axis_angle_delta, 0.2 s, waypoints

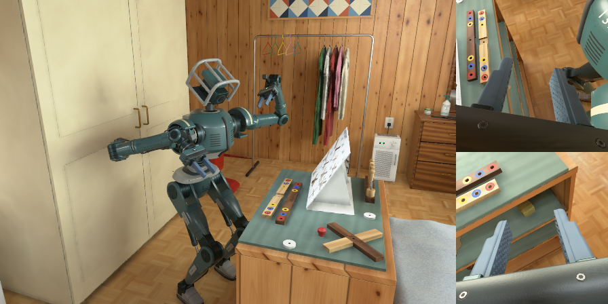R 414 -378 1027, 81 7 -58, 8 -100 0, 47. L 216 215 1196, 25 -80 -54, -93 -5 -36, 42. Base. Camera 1389 -1267 1544, -66 68 -31, 72 69 -1

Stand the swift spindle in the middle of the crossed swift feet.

right position: 0.0 0.1 0.0
left position: 0.0 0.0 0.0; rotation: 0.11 0.02 -0.99 0.1
base: -1.0 3.0 -3.6
